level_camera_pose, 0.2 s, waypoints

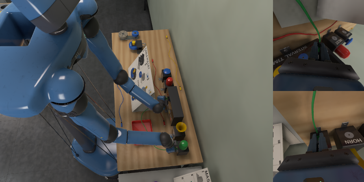R 242 1323 388, 38 92 4, -10 0 100, 10. L 207 1326 765, 31 66 69, -7 -70 71, 10. Base. Camera 1379, 0 85 53, 100 0 0
R561831347538592504490500600010 L552832441531566569493430571010 B500500500

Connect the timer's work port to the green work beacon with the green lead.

R560831347537593504490500600026 L551831441531566569493430571026
